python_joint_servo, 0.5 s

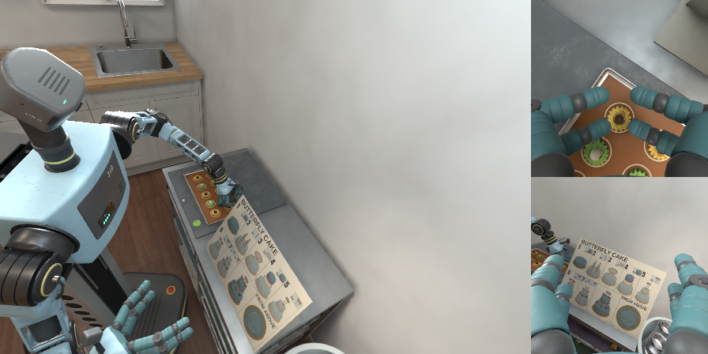R joints -8 7 58 144 -72 95 -141, 330 -267 399, 64 77 -7, 76 -60 26, 112, tips 19 -66 131, 19 66 131, -19 66 131, -19 -66 131. L joints -6 62 -20 116 -131 49 -82, 450 283 61, 47 -23 -85, -44 -90 0, 17, tips 19 17 109, 19 -17 109, -19 -16 109, -19 17 109. Torso joints 765. Base. Camera 455 -445 988, 10 70 -71, 99 -1 14
right.servo_j([-0.136, 0.121, 1.015, 2.508, -1.250, 1.666, -2.464])
right.gripper.move(0.112)
right.move_thumb(0.019, -0.066, 0.131)
right.move_index(0.019, 0.066, 0.131)
right.move_middle(-0.019, 0.066, 0.131)
right.move_ring(-0.019, -0.066, 0.131)
left.servo_j([-0.105, 1.090, -0.354, 2.024, -2.294, 0.862, -1.428])
left.gripper.move(0.017)
left.move_thumb(0.019, 0.017, 0.109)
left.move_index(0.019, -0.017, 0.109)
left.move_middle(-0.019, -0.016, 0.109)
left.move_ring(-0.019, 0.017, 0.109)
torso.move(0.765)
base.move(0.000, 0.000, 0.000)

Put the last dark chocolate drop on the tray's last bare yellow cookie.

right.servo_j([-0.135, 0.123, 1.015, 2.508, -1.249, 1.666, -2.463])
left.servo_j([-0.108, 1.119, -0.319, 2.077, -2.275, 0.912, -1.391])
left.gripper.move(0.030)
left.move_thumb(0.019, 0.027, 0.111)
left.move_index(0.019, -0.027, 0.111)
left.move_middle(-0.019, -0.026, 0.111)
left.move_ring(-0.019, 0.027, 0.111)
